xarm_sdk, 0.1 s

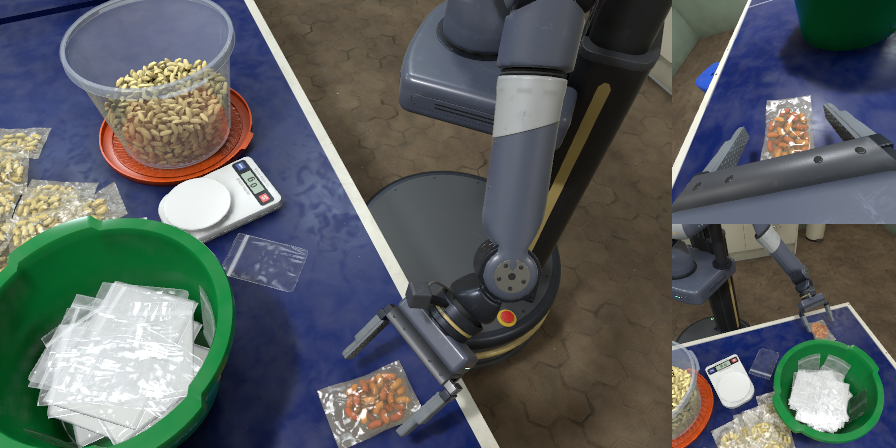R 1 669 810, 44 67 -59, 84 -55 1, 110. Camera -58 936 1510, 25 -55 -80, -92 -40 0
arm.set_servo_cartesian([0.9, 669.2, 809.8, 179.3, -53.6, 57.4])
arm.set_gripper_position(850)

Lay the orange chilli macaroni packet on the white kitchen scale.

arm.set_servo_cartesian([0.1, 674.6, 791.4, 179.6, -54.6, 57.2])
